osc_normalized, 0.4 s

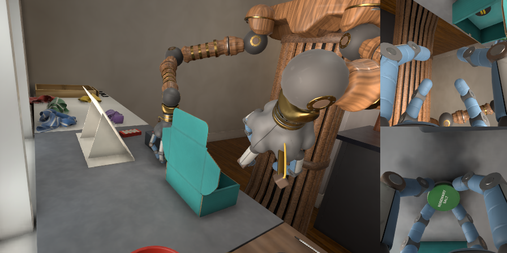R 590 -206 879, 0 0 -100, -68 73 0, 49, tips 0 -34 178, 34 0 178, 0 35 178, -34 0 178. L 597 298 1124, -53 -51 -68, 83 -16 -53, 68, tips 0 43 179, 44 0 179, 0 -44 179, -44 0 179. Base. Camera 1061 598 1323, -57 -77 -29, -82 56 11

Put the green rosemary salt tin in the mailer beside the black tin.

[-0.001, 0.001, 0.167, 0.000, 0.000, 0.000, 0.65, 0.000, 0.000, 0.000, 0.000, 0.000, 0.000, 0.000, 0.000, 0.000, 0.000, 0.000, 0.000, 0.000, 0.000, 0.000, 0.000, 0.000, 0.000, 0.30, 0.000, 0.000, 0.000, 0.000, 0.000, 0.000, 0.000, 0.000, 0.000, 0.000, 0.000, 0.000, 0.000, 0.000, 0.000]
